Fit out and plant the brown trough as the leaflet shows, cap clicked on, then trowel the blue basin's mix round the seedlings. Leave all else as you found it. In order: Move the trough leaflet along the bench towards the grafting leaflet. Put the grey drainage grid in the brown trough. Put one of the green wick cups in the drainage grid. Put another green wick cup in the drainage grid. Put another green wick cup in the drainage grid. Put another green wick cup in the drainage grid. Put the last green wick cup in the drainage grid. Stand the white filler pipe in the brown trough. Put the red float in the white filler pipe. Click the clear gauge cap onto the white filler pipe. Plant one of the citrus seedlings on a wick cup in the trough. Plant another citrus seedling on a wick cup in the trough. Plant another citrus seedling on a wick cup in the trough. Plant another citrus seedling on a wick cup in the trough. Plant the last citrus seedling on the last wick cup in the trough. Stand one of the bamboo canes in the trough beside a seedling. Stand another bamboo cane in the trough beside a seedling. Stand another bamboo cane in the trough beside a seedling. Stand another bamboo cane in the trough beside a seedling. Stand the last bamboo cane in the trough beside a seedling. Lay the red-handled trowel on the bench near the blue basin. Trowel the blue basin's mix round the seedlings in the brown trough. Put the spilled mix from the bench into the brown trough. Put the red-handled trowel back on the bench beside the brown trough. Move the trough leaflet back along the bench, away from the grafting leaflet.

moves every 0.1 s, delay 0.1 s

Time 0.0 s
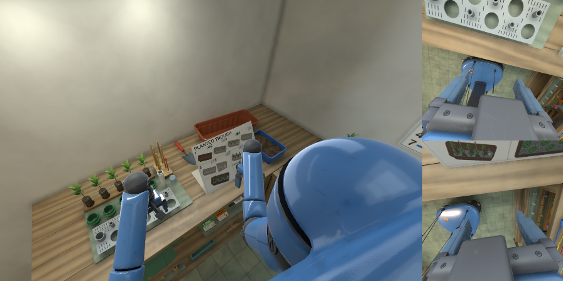C543 R540690384500600500578500562094e534648307 L441675332500600500578500562094e445641256

hold
R499492505502504500500 L487499499503500502500
R499481513505510500460 L467499498508500504500
R498477516507514499460 L454497492509500505500
R498481513508516499461 L451494485506500505500
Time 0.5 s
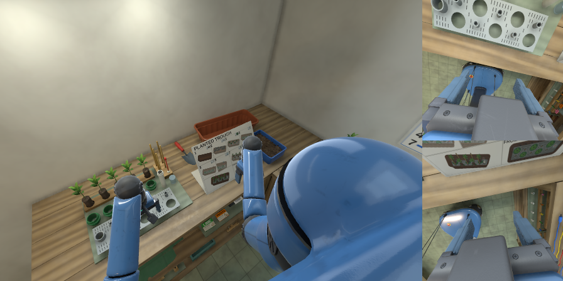C543 R540684388500600505584497554076e534648308 L431675331496600507578498562094e443642253

R499485511508516498500 L452494479503500505500
R500486510507516498500 L455495475502500504500
R500487511507516498500 L458497472502500502500
R501487511507516497500 L461500468502500502500
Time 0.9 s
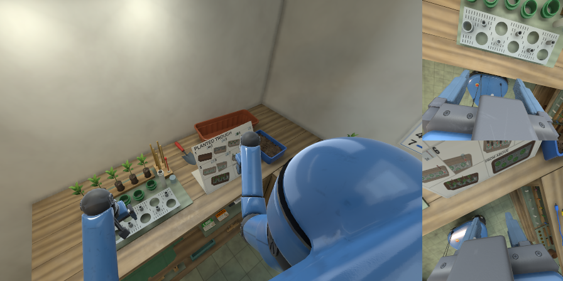C543 R540678393506599516595490530045e534648309 L411673322490599513579499562094e438646245

R501487510507516496500 L466503463
R501487509507516495500 L471506459
R501487509506516495500 L476507455501499502500
R500487509506516495500 L481508453502499503500
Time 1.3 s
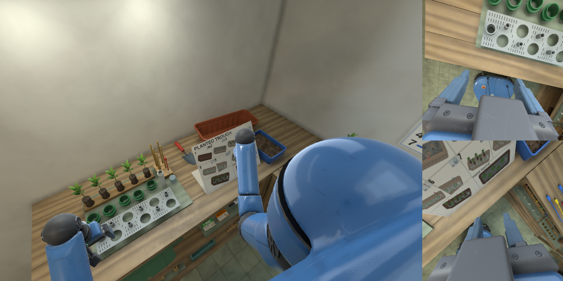C543 R540672398517596523598481504044e532647310 L396674305489598515579499562094e435650233

R501488508506516495500 L482508454503500503500
R502488508505516494500 L480507456504500503500
R502488509505516494500 L484505468502500503500
R501488508505516494500 L493502486
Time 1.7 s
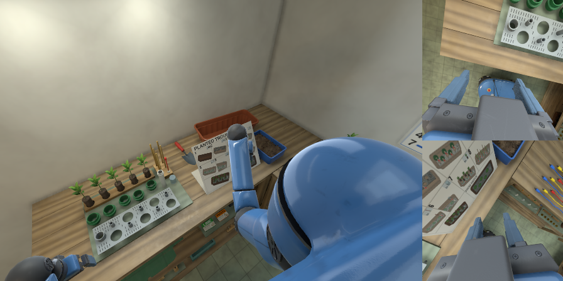C543 R541666402531592525594474478044e529645314 L387678285485597520578499562094e440654217

R501489508504516493500
R501489509503516493500
R501488508503516493500 L500500501500500500500
R502487507502515493500
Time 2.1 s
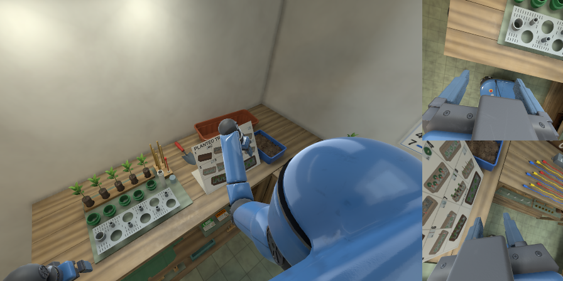C543 R541661405547586520582467454044e525642319 L386678283484597520579500562094e442654214

R501484508502515493500
R500480511501516492500
R500484510501511494500
R500493505 L500500501
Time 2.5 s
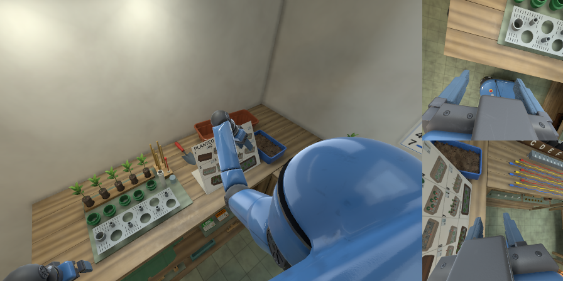C543 R541654410560580510565460435044e521635329 L386678283484597520579500562094e442654215

R500499501500501500500
hold
hold
hold
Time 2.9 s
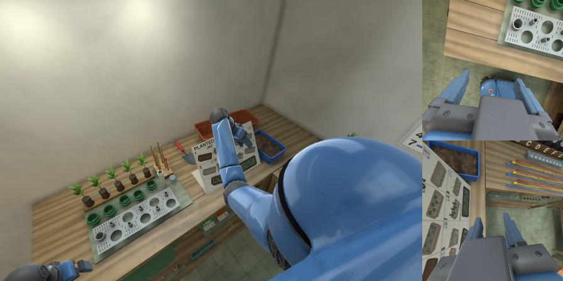C543 R541653410560579509563459434044e521633331 L386678283484597520579500562094e441654215

B501499501
B505491510
B513478524
B520466537
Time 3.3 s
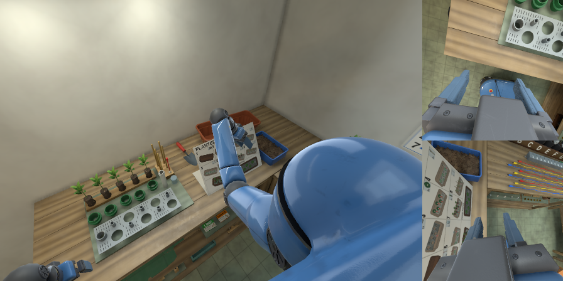C543 R542652411560579509563460434044e522634332 L387678284484597521579500562094e441654216

B525459545
B527457548
B525461544
B519469535
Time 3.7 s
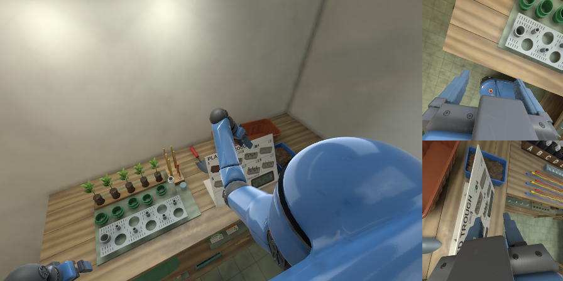C543 R541654410560579508563459434044e520633327 L386678283484597520579501562094e439654212

B511482521
hold
hold
hold
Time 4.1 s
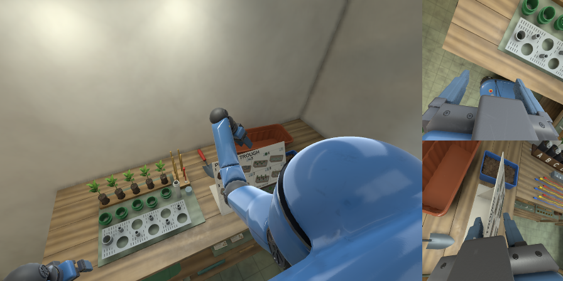C543 R542654410560579508563459434044e521633330 L386678283484597520579500562094e442654214

hold
hold
hold
hold
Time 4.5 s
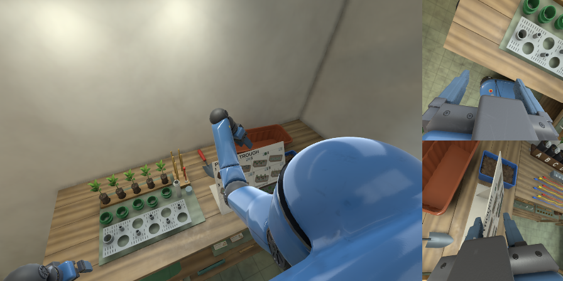C543 R541653410560579509563459434044e520634331 L386678283484597520579500562094e441654215

hold
hold
hold
R497505505500506497500
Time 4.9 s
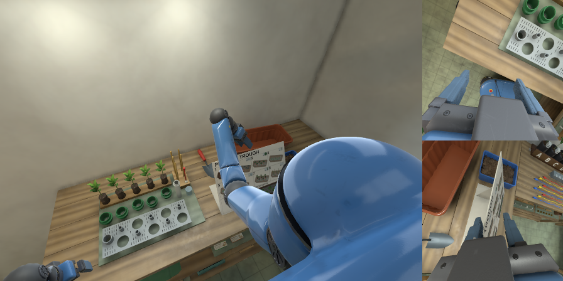C543 R542653411560579509563459434044e521634332 L386678284484597520579500562094e442654215

R494511511500512494500
R494512511500515493500
R498512507500515493500
R503512502499514493500
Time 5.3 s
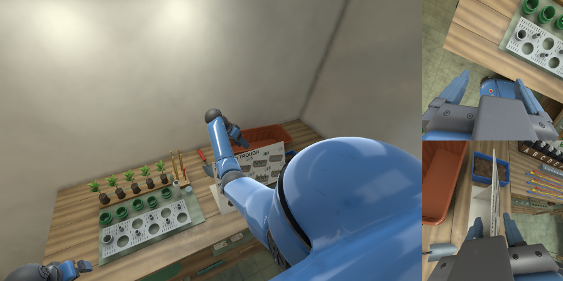C543 R539658414568573497546454424044e518628337 L386678283484597520579500562094e442654214

R506512499499513494500
R505507499500508497500
hold
R500501500
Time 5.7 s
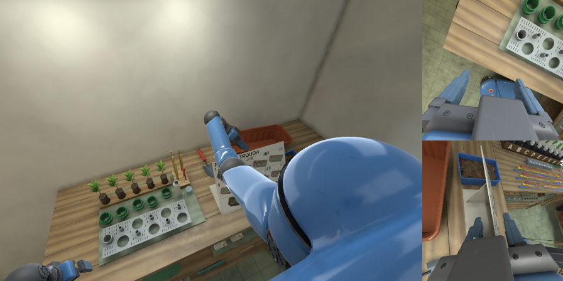C543 R541662414572568485530451418044e516619345 L386678283484597520579500562094e442654215

hold
hold
hold
R505507496499499500500
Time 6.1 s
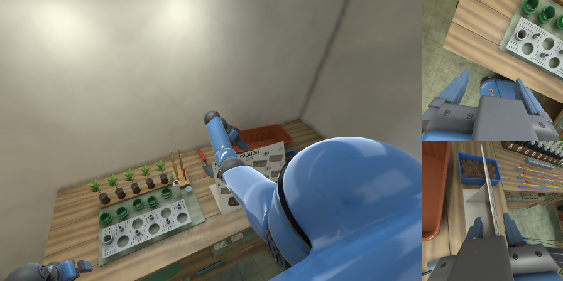C543 R541662414571568485530451418044e516619345 L386678283484597520579500562094e442654215

R510515493
R513517493
R515515495500499500500
R516514497
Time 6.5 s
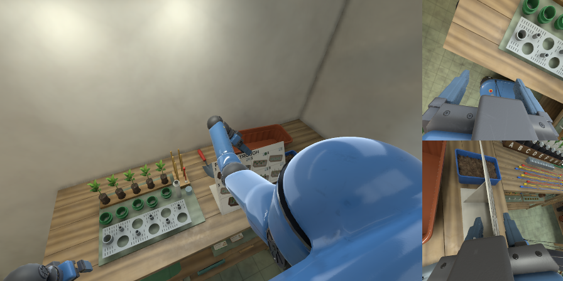C543 R546668412572568485531450419044e518623342 L386678283484597520579500562094e442654215

R514513497
R509508498
hold
hold
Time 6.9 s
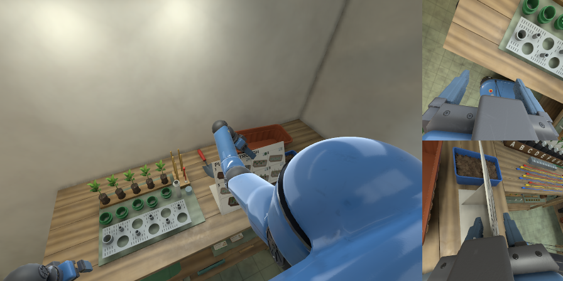C543 R551673411572568486532450419044e521625340 L386678283484597520579500562094e441654215

R499499500500500500460
R499500500500500500460
R500500500500500500460
hold
R500499499500500500471
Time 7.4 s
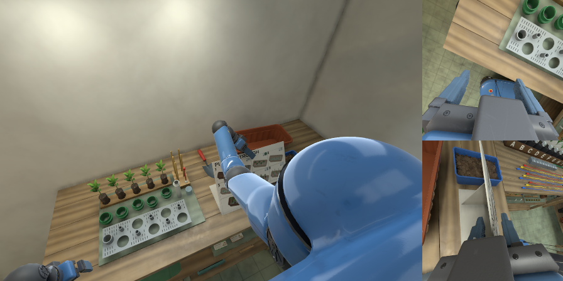C543 R550673411572568486532450420029e521625341 L386678283484597520579500562094e442654215

hold
hold
R500500500
hold
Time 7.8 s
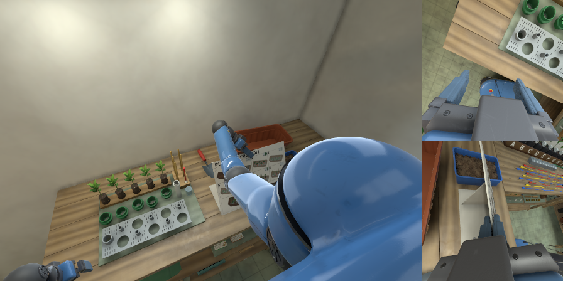C543 R550673411572568486532450420007e521625340 L386678283484597520579500562094e441654215

hold
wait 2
R500489499
R501478500
R501468503
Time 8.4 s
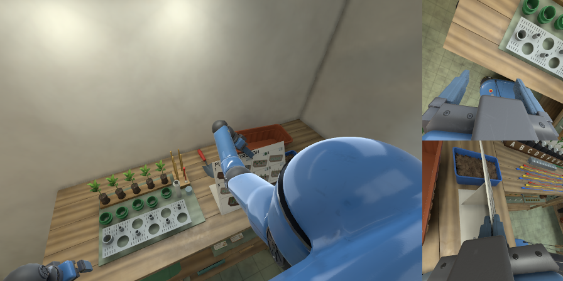C543 R550671411572568486532450420007e521625340 L386678283484597520579500562094e442654215

R501462506500498499500
R503461511500496499500
R508462515500495499500
R515463514500495499500
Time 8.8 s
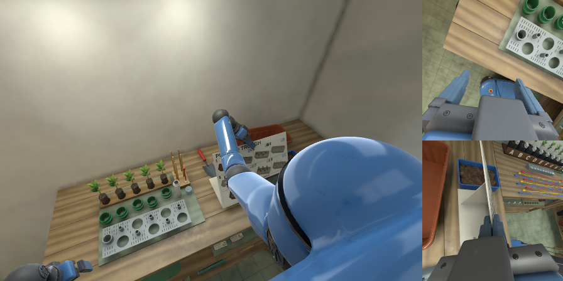C543 R551656414572569488535450420007e521624342 L386678283484597520579500562094e441654215

R522466509500495500500
R529470507499493499500
R531474507499491499500
R525482510500487499500
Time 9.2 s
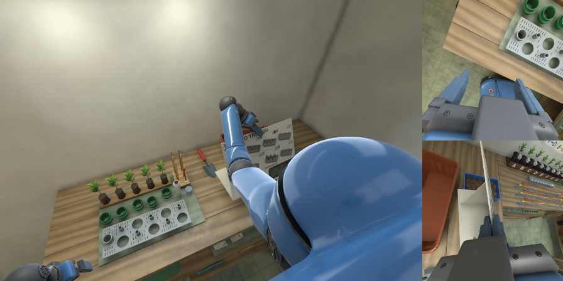C543 R561642419573568495542450424007e525621344 L386678283484597520579500562094e442654214

R517489514500484499500
R513494516500483499500
R513496516500482500500
R514496515500482500500
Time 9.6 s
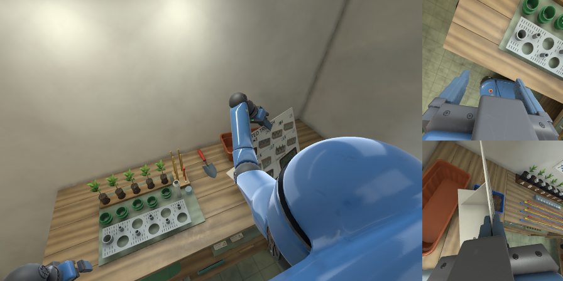C543 R570636425572568513558450436007e529624342 L386678283484597520579500562094e441654215

R516494514500483500500
R517492514499483499500
R517489514499482499500
R517487513500482500500
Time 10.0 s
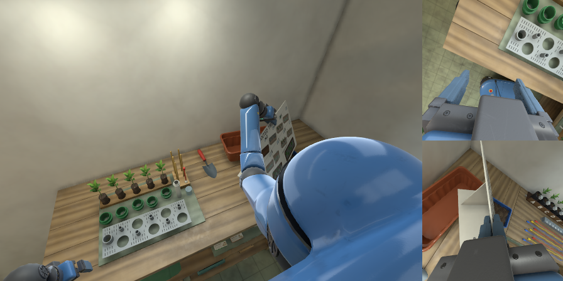C543 R577634432566568532574450455007e535627340 L386678283484597520579500562094e441654215

R516486513500483500500
R516485514500483499500
R517485514500483499500
R518486513500483499500
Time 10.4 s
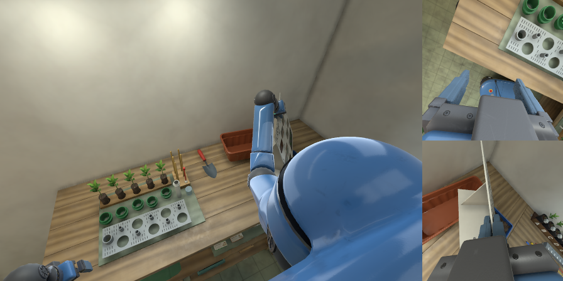C543 R584629438554568549584450477007e542626340 L386678283484597520579500562094e441654215

R519487513500483499500
R521485514500484500500
R521483514500486500500
R513488508500492499500
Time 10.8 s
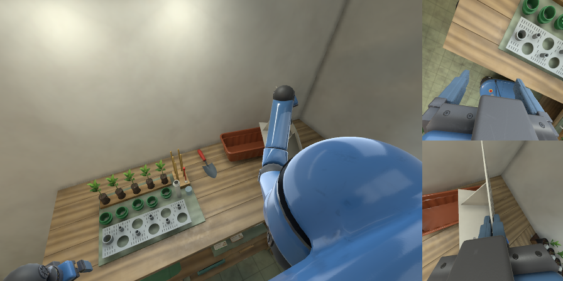C543 R593623445539568562587450500007e551622341 L386678283484597520579500562094e441654215

R504495502
hold
hold
hold
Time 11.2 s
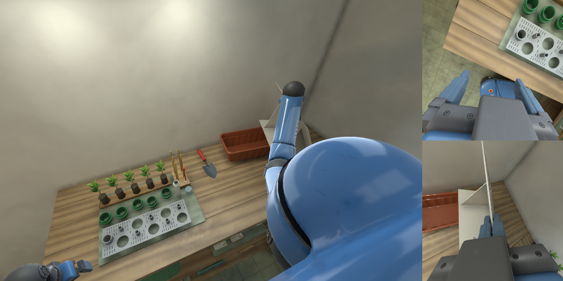C543 R596620447535568565586450507007e554619343 L386678283484597520579500562094e441654215

hold
B500498500
B499494500
B497488500
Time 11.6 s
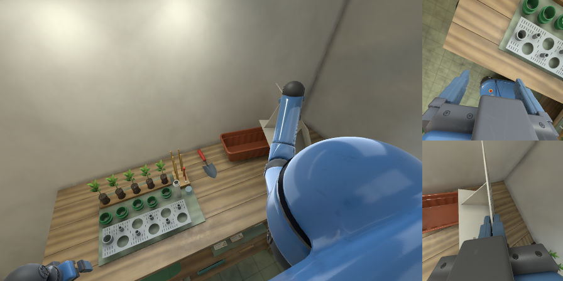C543 R596620447535568565586450506007e554619343 L386678283484597520579500562094e442654215

B495482500
B494477500
B492472500
R503500500 B491467501
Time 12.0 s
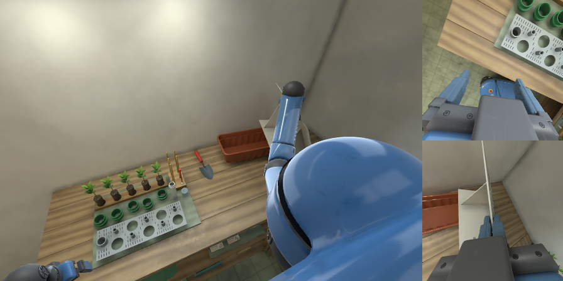C543 R596620448535568565586450506007e555619343 L387678283484597520579500562094e442654215

B490463501
B490460501
B489458501
B488457500
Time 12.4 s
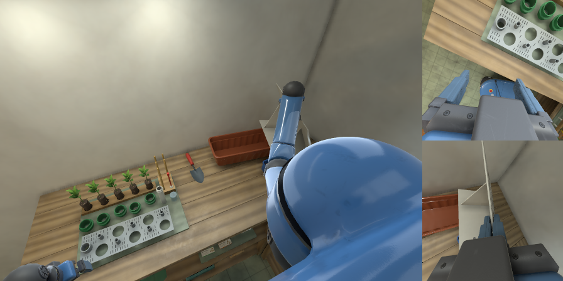C543 R596620447535568565586450506007e554619343 L386678283484597520579500562094e442654215

B488456500
B488456501
B488457501
B489459500
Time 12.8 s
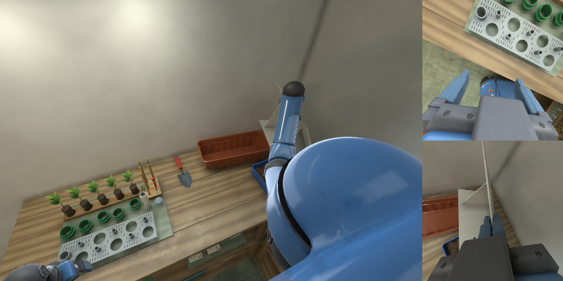C543 R596620447535568565586450506007e554619343 L386678283484597520579500562094e441654214

B490461500
B491465501
B492469501
B493474500
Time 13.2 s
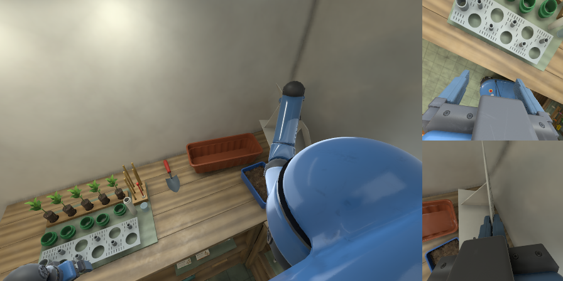C543 R596621447535568564586450506007e553619343 L386678283484597520579500562094e441654214

B494480500
B496485500
B498491500
hold
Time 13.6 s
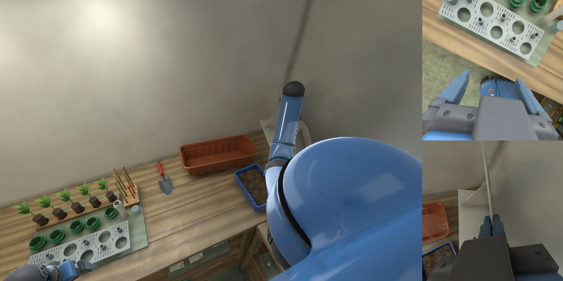C543 R596621447535568564586450506007e553619343 L386678283484597520579501562094e441654214

hold
hold
hold
hold
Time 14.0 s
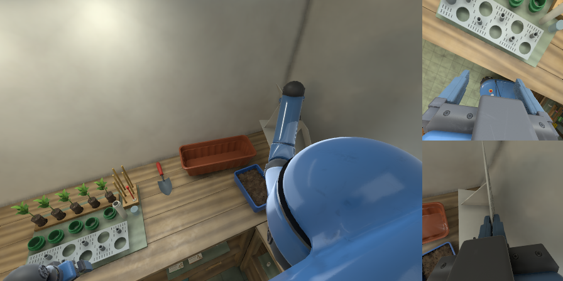C543 R596620447535568565586450506007e554619343 L386678283484597520579500562094e442654215

hold
R501500500 L501500500
R499503499e500505500 L500505500e500505500
R498510499e500512500 L499512499e500512500
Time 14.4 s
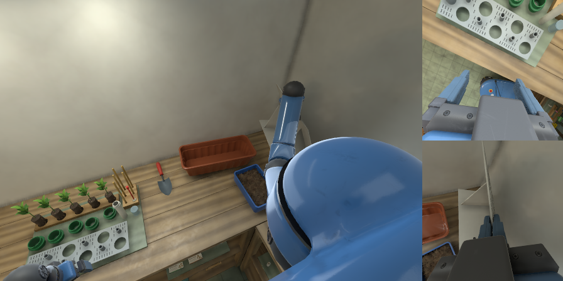C543 R596621447535568565586450506007e554619343 L386678283484597520579500562094e441654214

R499518499e500518500 L499519499e500518500
R500523499e500522499 L499524499e501520499
R500523499e500522499 L500524500e501521499
R500520499e500520500 L501521500e500521499
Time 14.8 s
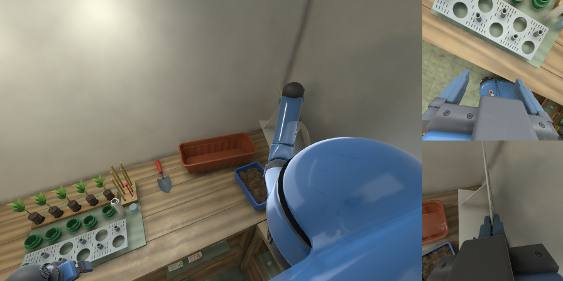C543 R596622447535568565586450506007e554620342 L386679283484597520579500562094e442654214

R500518499e500519500 L500520499e500520500
R500517499e500519501 L499518499e500520500
R500517499e500519501 L499518499e500520500
R500517499e500519501 L500519500e500520500
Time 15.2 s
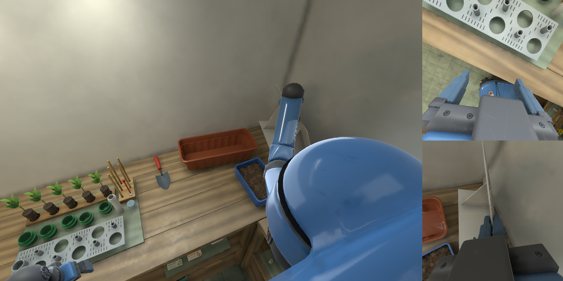C543 R596622447535568564586450506007e554620342 L386680283484597520579500562094e442654214

R500515499e500518501 L500517500e499520501
R500509500e501515502 L500511500e498517502
hold
R499499499
